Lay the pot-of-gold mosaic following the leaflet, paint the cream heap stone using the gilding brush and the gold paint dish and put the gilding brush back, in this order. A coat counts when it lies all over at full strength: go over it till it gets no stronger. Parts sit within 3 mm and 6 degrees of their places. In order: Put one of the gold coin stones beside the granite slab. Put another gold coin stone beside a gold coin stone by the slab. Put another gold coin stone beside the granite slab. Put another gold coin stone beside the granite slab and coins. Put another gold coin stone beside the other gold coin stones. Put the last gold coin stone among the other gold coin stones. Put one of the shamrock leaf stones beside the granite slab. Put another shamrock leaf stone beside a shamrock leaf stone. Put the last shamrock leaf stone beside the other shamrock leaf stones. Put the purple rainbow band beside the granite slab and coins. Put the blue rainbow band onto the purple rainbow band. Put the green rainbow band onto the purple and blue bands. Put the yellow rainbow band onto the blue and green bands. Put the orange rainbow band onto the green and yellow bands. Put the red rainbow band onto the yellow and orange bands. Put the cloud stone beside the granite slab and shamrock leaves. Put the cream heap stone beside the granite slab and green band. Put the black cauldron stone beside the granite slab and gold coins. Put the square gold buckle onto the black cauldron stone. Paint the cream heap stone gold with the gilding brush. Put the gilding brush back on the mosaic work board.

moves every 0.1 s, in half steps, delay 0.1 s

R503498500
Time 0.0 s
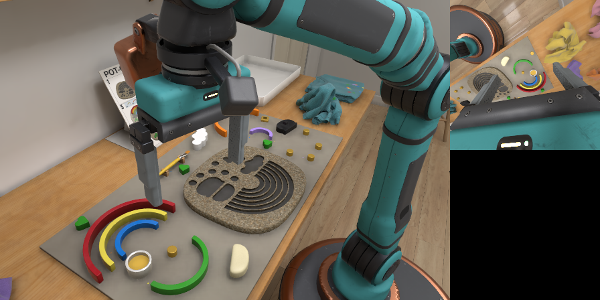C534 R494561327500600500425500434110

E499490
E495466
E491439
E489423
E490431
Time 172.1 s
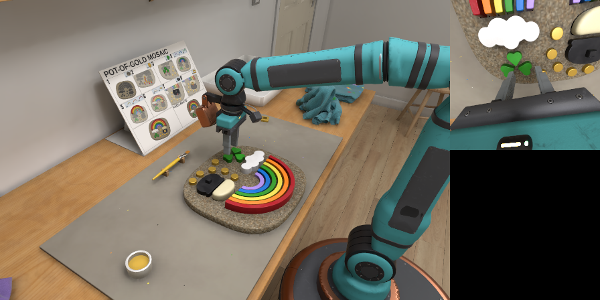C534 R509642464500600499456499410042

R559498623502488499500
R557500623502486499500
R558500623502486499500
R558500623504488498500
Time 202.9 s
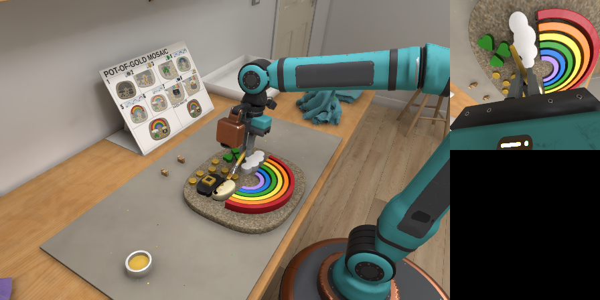C534 R518638449491599488583501445010

R507500496
R508500495
R508500495
R508500495
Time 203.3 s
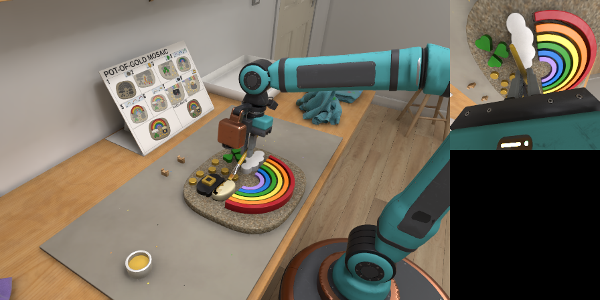C534 R519638449492599488584500445010

R508500495
R507500493502500499500
R507498493
R506498494
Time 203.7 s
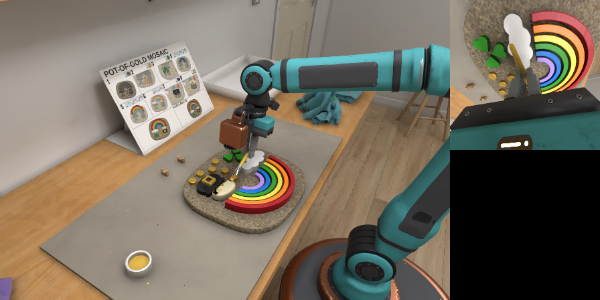C534 R521638448492599488584500445010

R506500494
R506500494
R506500494502498499500
R506500494
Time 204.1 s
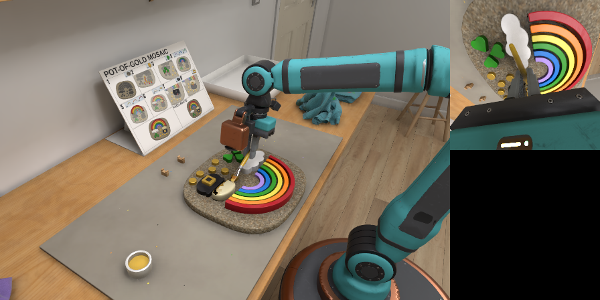C534 R521638447492599488583500445010

R504500492
R506500491
R506500491
R505500492
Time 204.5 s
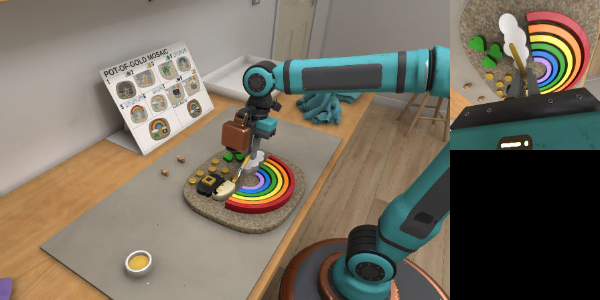C534 R522638446493599489584500445010

R502498492502500499500
R502498492
R502498492
R502500492
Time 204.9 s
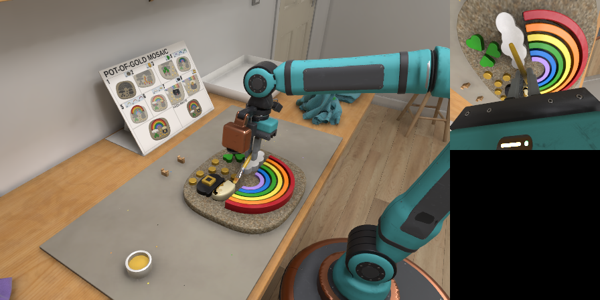C534 R522638445493599489584500446010

R502500492
R502500492
R502500492
R499500491
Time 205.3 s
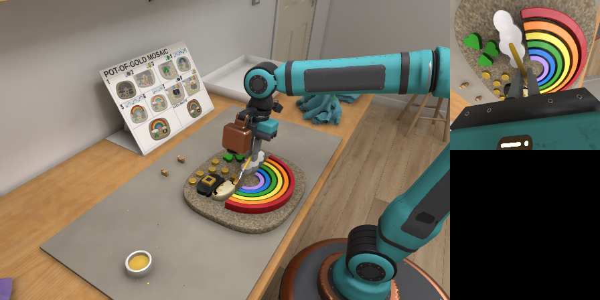C534 R523638444493599489584500445010

R499500491502500499500
R499500491
R500500493
R500500493
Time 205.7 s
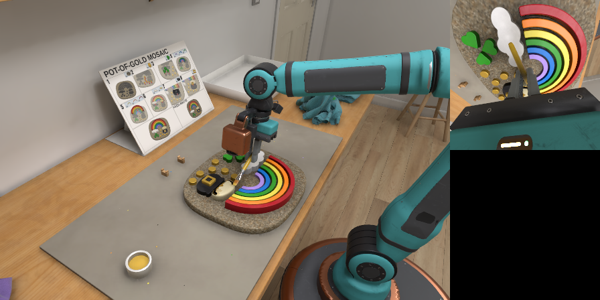C534 R522638442493599490584500445010

R499500491
hold
R497498492
R497498492502500499500
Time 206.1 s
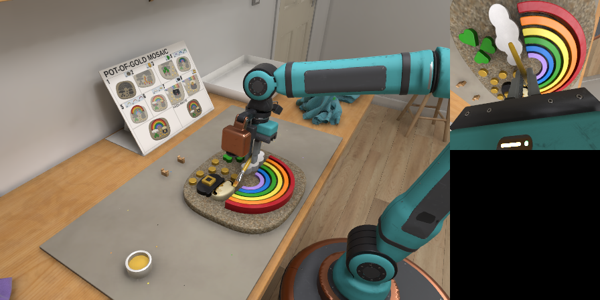C534 R522638441494599490584500446010

R497500492
R497500492
R497500492
hold
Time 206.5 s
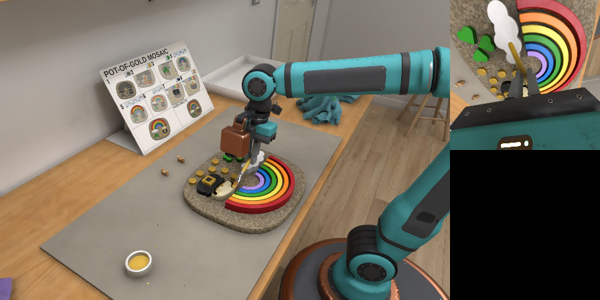C534 R522638440494599490584500446010

R499500496
R501500497
hold
hold
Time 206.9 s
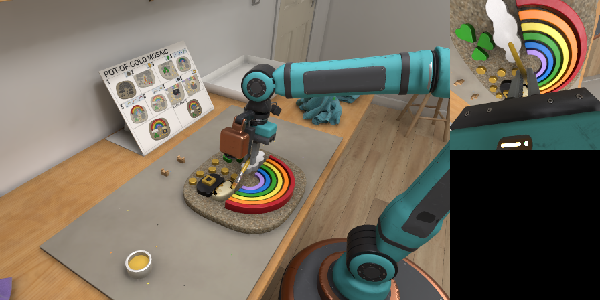C534 R521638440494599490584500446010

R501500497
R499500496
R497500492
R497500492502500499500
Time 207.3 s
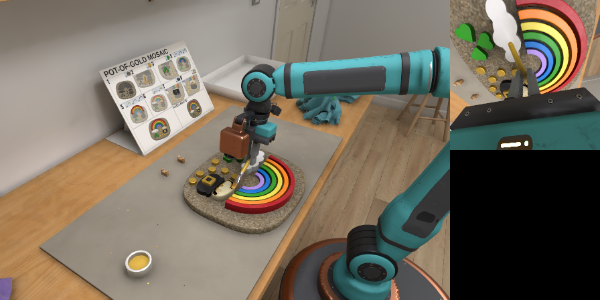C534 R521638439494599490584500446010

R497498492
R498498494
R497500492
R496500493
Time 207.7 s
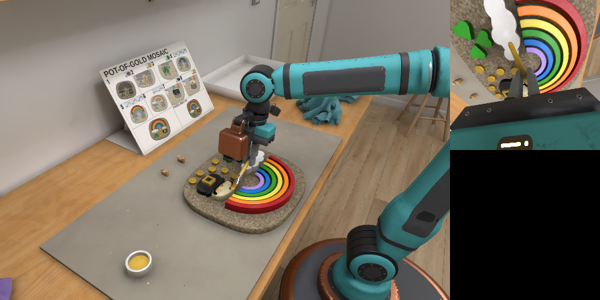C534 R520638438495599491584499446010

R496500493
R497498495
R497498495
R496498493
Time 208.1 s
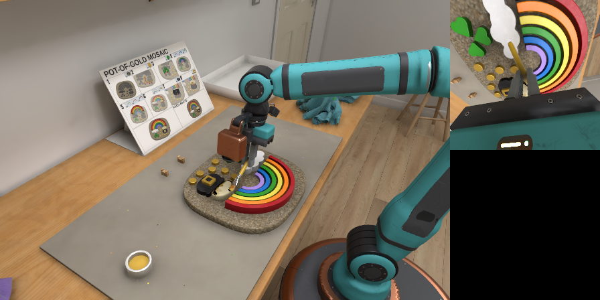C534 R520638437495599490584499446010

R496500493
R497500492502500499500
R498500494
R497498495
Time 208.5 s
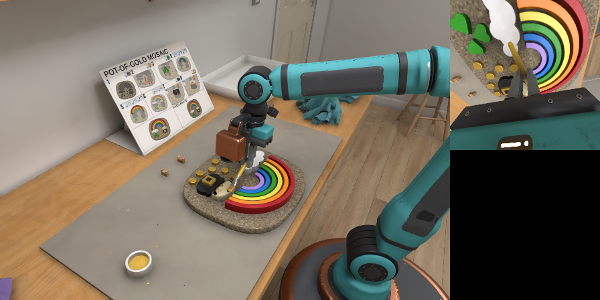C534 R519638436495599491584499446010

R497500495
R494500494
R496500493
R494498494503502501500
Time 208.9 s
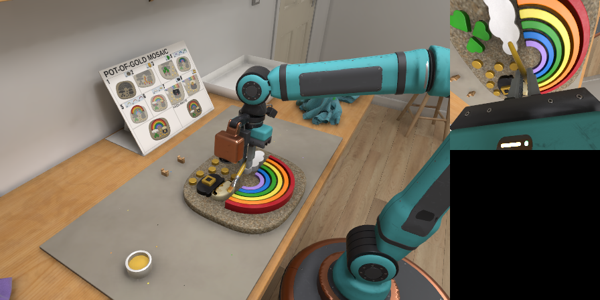C534 R518638436495599491584499446010

R497498495
R495498496
R495500496
R495500496
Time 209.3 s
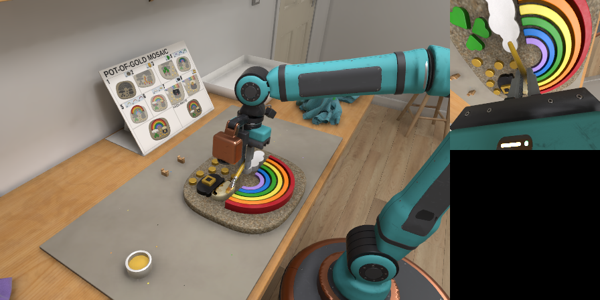C534 R517638435495600492584500446010

R495500496
R495500496502500499500
R493500497
R493500497
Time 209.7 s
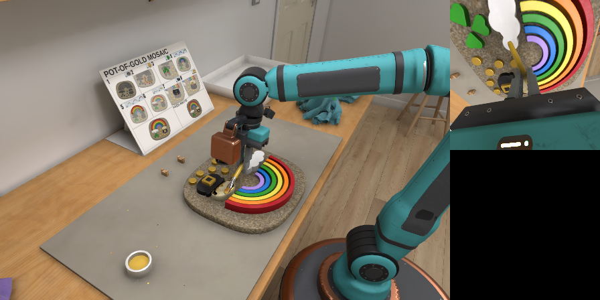C534 R516638434495600492584500446010

R493500497
R495500496
R495500496
R495498496
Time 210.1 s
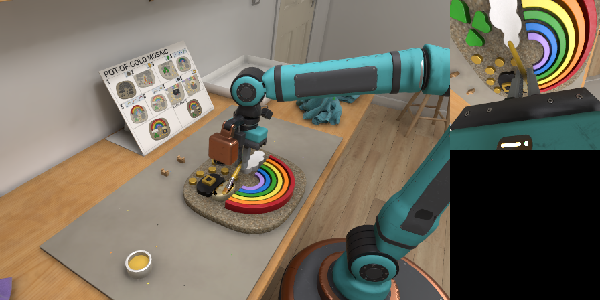C534 R515638434495600492584499446010

R494498499
R494498499
R494498499
R494498499
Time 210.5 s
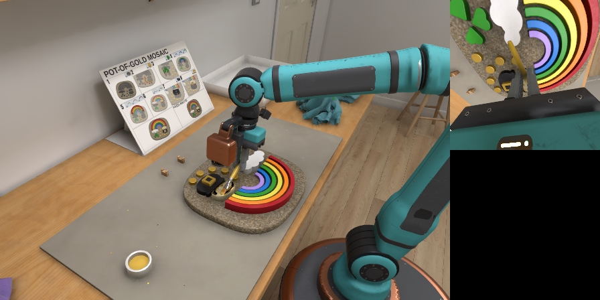C534 R513638433495600492584499446010

R494498499
R496498501
R496498501502500499500
R496500501
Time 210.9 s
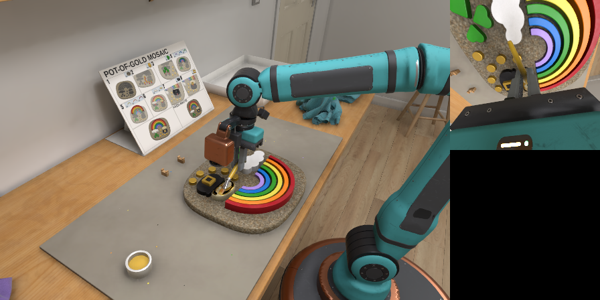C534 R512638433495600492584500446010

R496500501
R496498500
R498488501
R500478500
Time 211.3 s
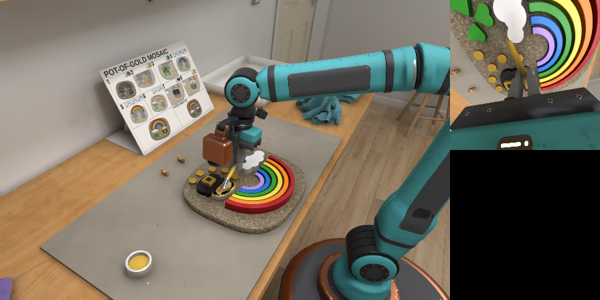C534 R511638434496600492584499446010

R502478499
hold
hold
hold
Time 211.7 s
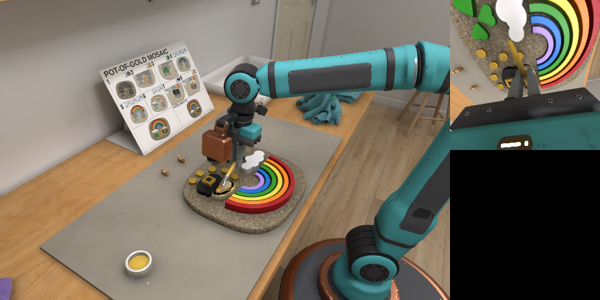C534 R511636434496600493584499446010

R502480499
R496462493
R472456464504500499500
R444466429508500495500
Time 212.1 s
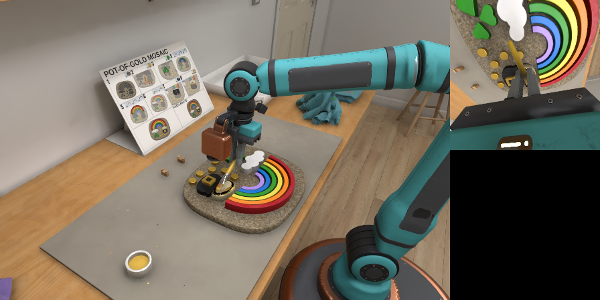C534 R511633434496600493584500446010

R421478401513500491500
R415488391515500490500
R417492392513500491500
R421496397512500492500
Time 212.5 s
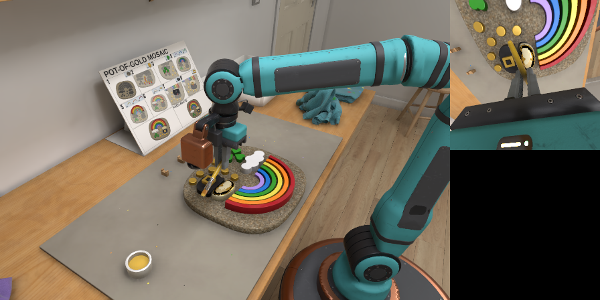C534 R499628420500600500584500445010

R423498400512500492500
R424498402512500492500
R424498402513500491500
R424498402513500491500
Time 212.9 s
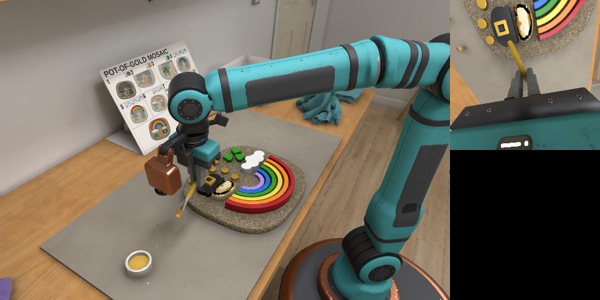C534 R485628402505600508584500445010

R425502403515500490500
R428508408513500491500
R442516426
R458522446
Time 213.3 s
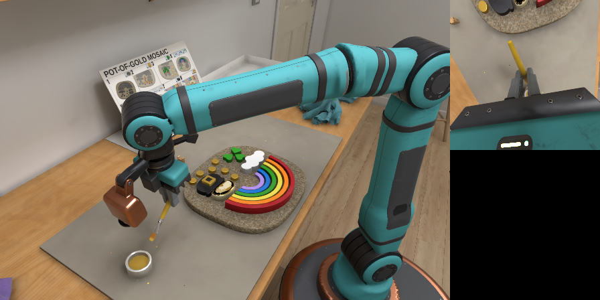C534 R472629386511598517584500445010

R479516471500500500500
hold
hold
hold
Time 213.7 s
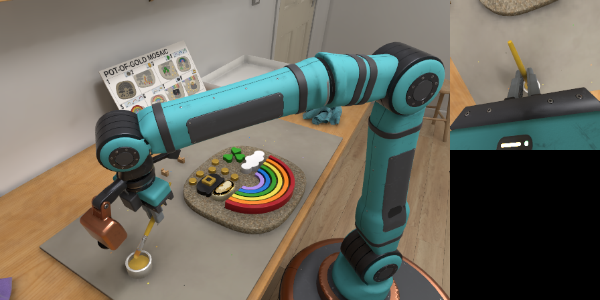C534 R466632378512597519584500445010

R503512498
R502528496
R502540496
R502538499
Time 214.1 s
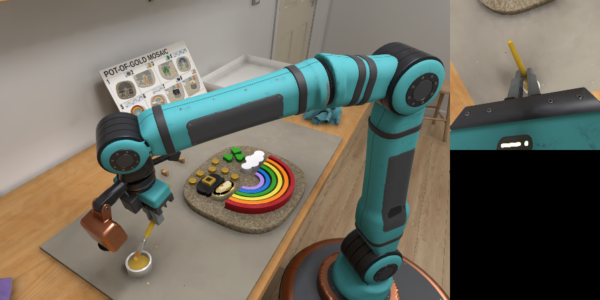C534 R466634378512598518584500445010

R503526501
hold
hold
hold
